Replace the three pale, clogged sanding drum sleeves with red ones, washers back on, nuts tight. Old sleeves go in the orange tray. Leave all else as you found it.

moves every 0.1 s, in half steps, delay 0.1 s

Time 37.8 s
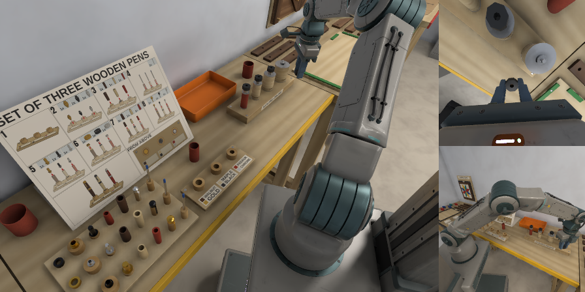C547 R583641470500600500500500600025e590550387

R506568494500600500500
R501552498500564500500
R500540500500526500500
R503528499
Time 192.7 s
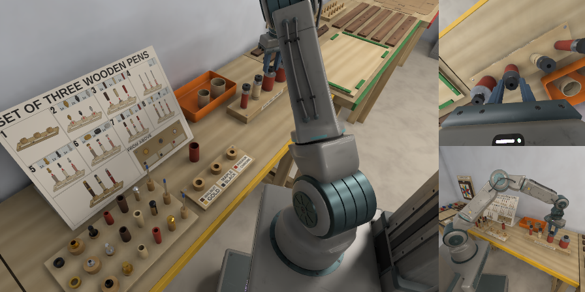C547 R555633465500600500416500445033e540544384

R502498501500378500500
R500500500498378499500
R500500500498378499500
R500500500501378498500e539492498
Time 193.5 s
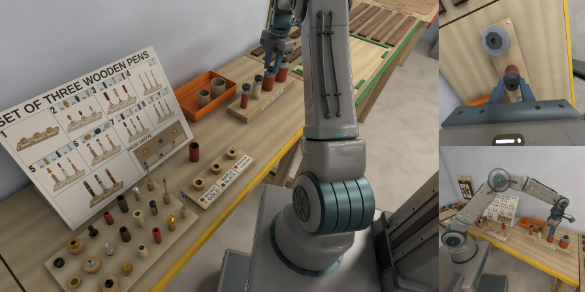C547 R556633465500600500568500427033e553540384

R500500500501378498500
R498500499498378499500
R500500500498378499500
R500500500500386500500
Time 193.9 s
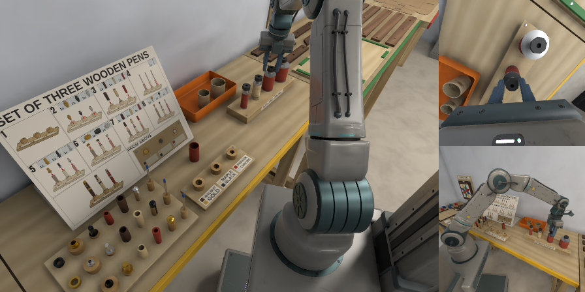C547 R555633465500600500600500505033e559540384

R500500500500426500500
R498500499500470500467
hold
hold
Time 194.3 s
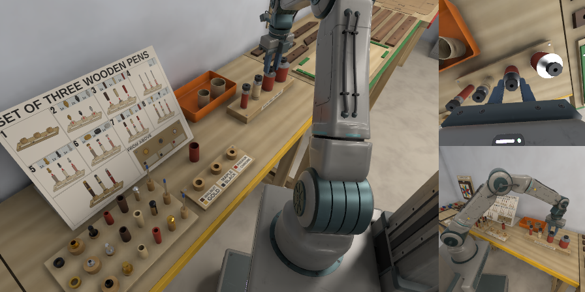C547 R555633465500600500582500557028e563540384

hold
hold
hold
R500500500500546500500
R500500500500592500500e482496499
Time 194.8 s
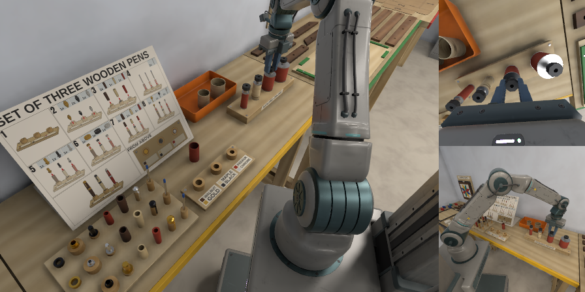C547 R555633465500600500584500555025e563540384

R500500500500616500500
R500498500500616500500
R498498499502616501500
R498498499502616501500
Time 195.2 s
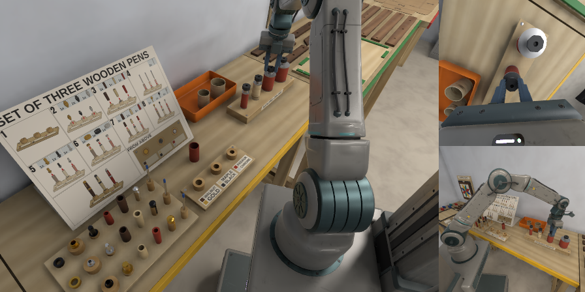C547 R556633465500600500597500478025e558540384

R498498499502616501500
R497498501502616501500
R497498501502616501500
R497498501502616501500
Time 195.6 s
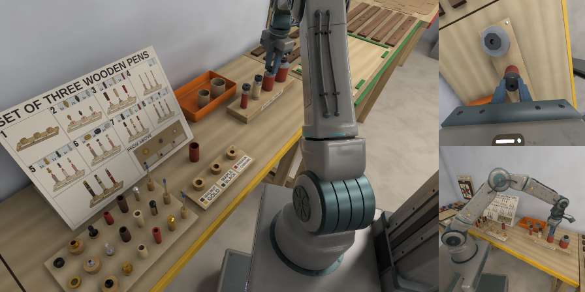C547 R556633465501600499549499413025e552540384

R497498501502616501500
R496498502502616501500e477506500
R496498502502616501500
R496498502502612501500
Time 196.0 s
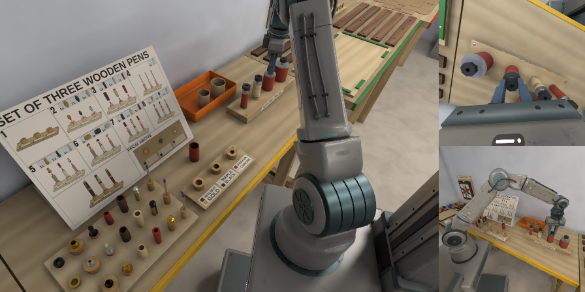C547 R556633465501600499471499404025e546542384

R499498502502576501500
R503498499
hold
hold
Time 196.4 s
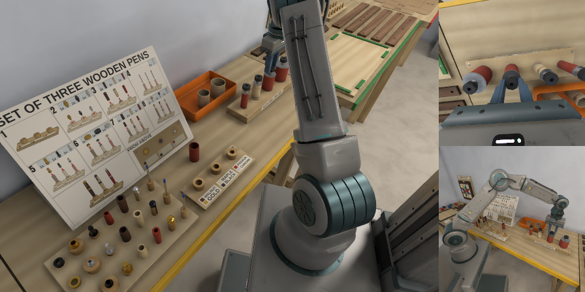C547 R555633466500600500434500425027e542543384

R503498499500502500513
hold
R501500498
hold
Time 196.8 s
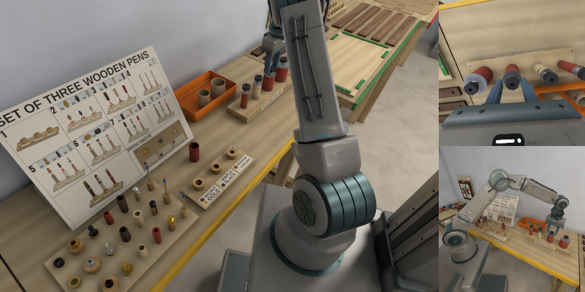C547 R556633466500600500434500425040e542543384

R498496499
R500490500
R500480500
R500472500
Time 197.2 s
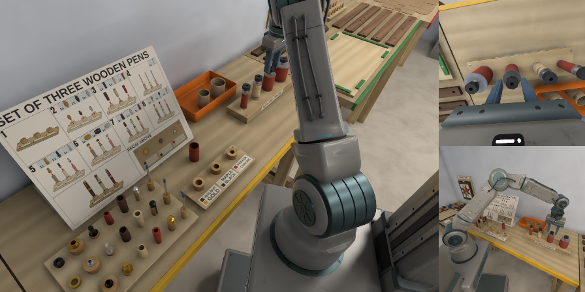C547 R556632465500600500434500425040e542542384

R482468480500510500500
R454472444500528500500
R437480423500542500500
R439492426500548500500
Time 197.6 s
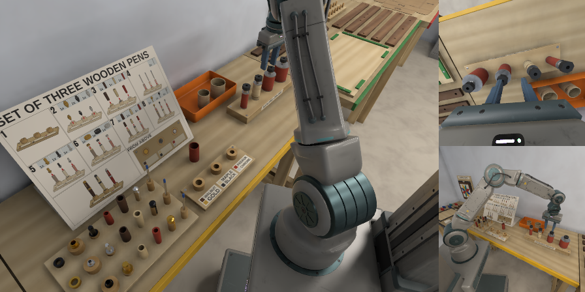C547 R550626458500600500425500434040e540538379

R462502451500538500500
R483504478
R497500493497506501500
hold
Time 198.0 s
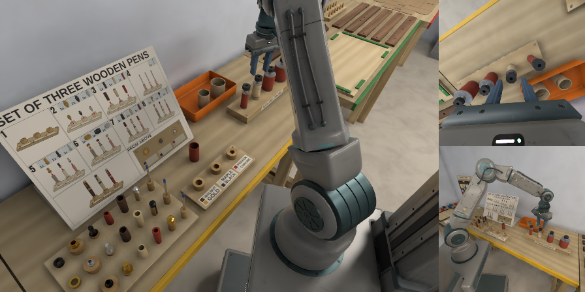C547 R543625450500600500413500452040e534532369

R502500501500500500500
hold
hold
R500516500
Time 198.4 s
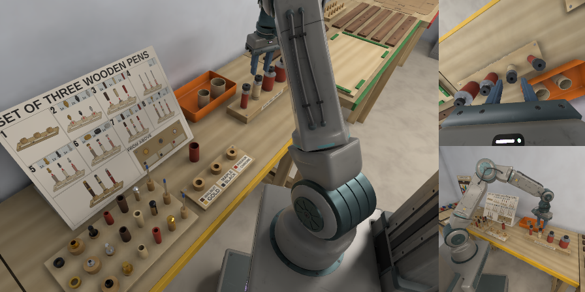C547 R543625450500600500412500452040e534532369

R501532498500498500500
R501534498
R500524500500498500500
R501516498
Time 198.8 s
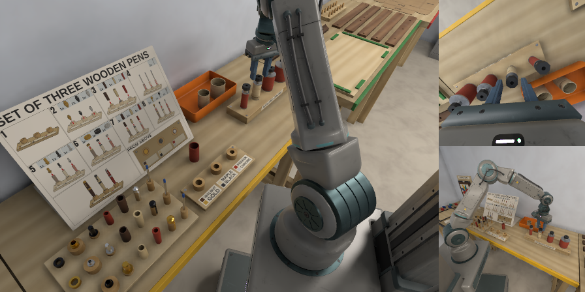C547 R543631450500600500413500451040e533533371

R500512500
R500506500
hold
hold
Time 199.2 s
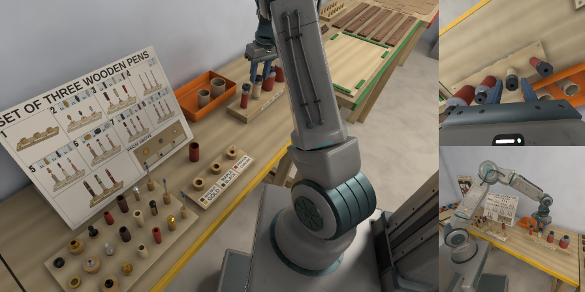C547 R543633449500600500413500451040e533534372

R500498500500500500460
hold
hold
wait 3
R502500501500450500500
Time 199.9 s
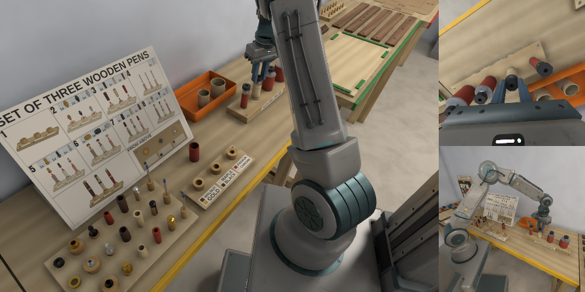C547 R543633449500600500413500451025e533534372

R502500501500402500500
R502500501501380498500
R502500501501378498500
R502500501501376498500e541490501
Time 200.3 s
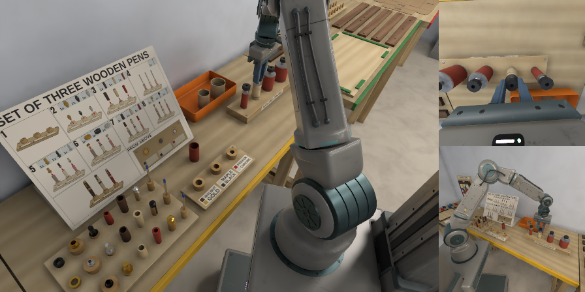C547 R543633449500600500451500413025e537533372

R503500499501376498500
R503500499501378498500
R503500499501378498500
R503500499501378498500
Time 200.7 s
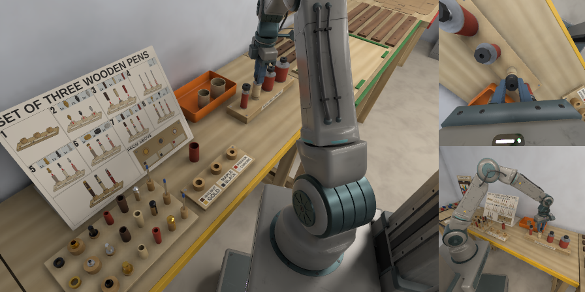C547 R543633449500600499536499407025e545531373

R503500499501378498500
R503500499501378498500
R503500499501378498500
R503500499501378498500e538498502
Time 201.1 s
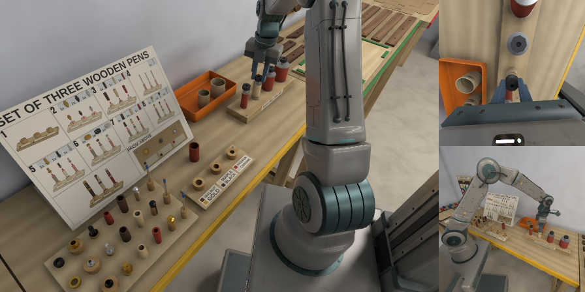C547 R543633449500600500595500468025e551530373

R503500499501376498500
R503500499501376498500
R503502499501378498500
R503502499501378498500
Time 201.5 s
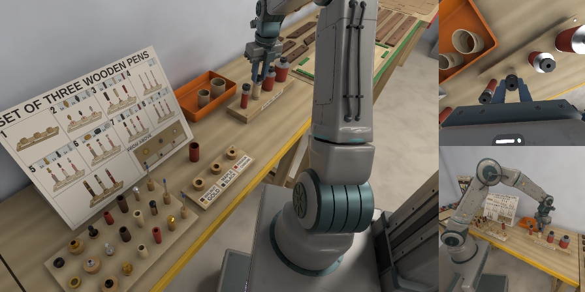C547 R543633450500600500585500552025e559531374

R503502499501378498500
R503502499501376498500
R503502499501376498500
R503502499503378499500e539506505
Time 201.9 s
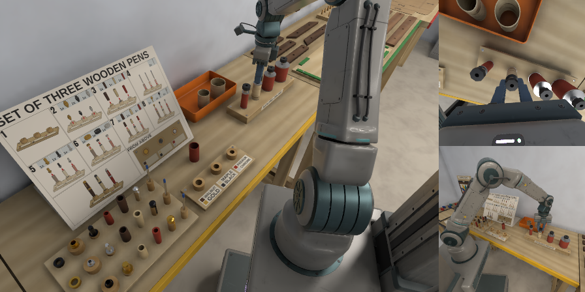C547 R543632450500600499515501599025e565531375

R503502499503378499500
R503502499500378500500
R503502499500378500500
R503502499500378500500
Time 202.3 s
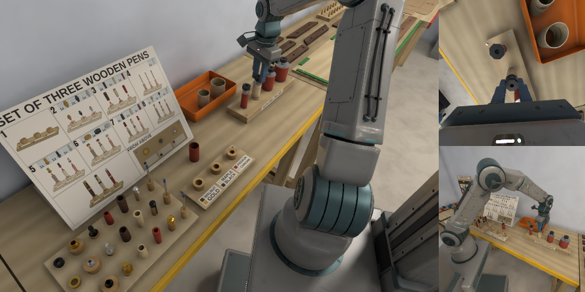C547 R543632450500600500434500575025e572533377

R503504499500376500500
R503504499500376500500
R503504499500384500500e542520509
R503504499500426500500
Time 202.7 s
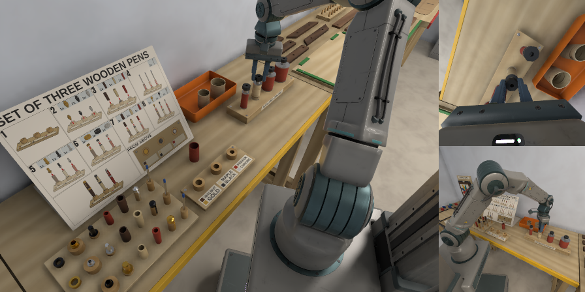C547 R543632450500600500400500497025e579536378

R503504499500472500510
R503504499500496500508
R501502498500508500500
R498500499500550500500
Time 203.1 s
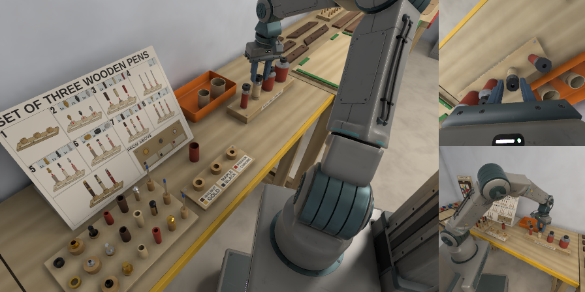C547 R544632450500600500407500464034e583538379

R497500498500596500500
R496500500500620500500
R498498499500624500500
R500498500502626501500
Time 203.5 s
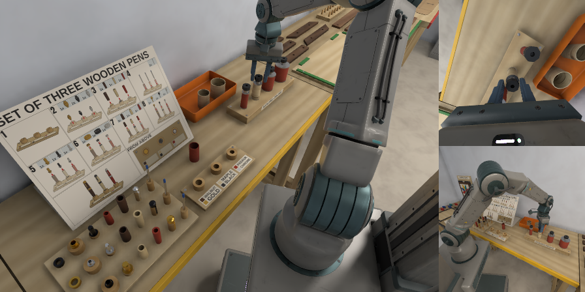C547 R543633449500600500402500519033e578535378

R500498500502626501500
R500500500500626500500
R500500500500626500500e468492495
R500500500500626500500
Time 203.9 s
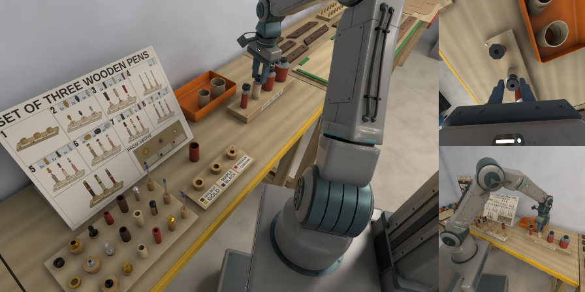C547 R543633449500600500454500589033e570532376

R500498500500626500500
R499498502500626500500
R500500500499626502500
R503500499499626502500
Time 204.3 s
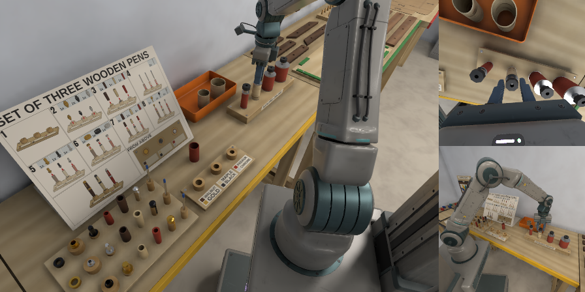C547 R543632449500600500541500591033e563531374

R503500499500626500500
R500498500500624500500
R498500499500624500500e473500495
R500500500500626500500
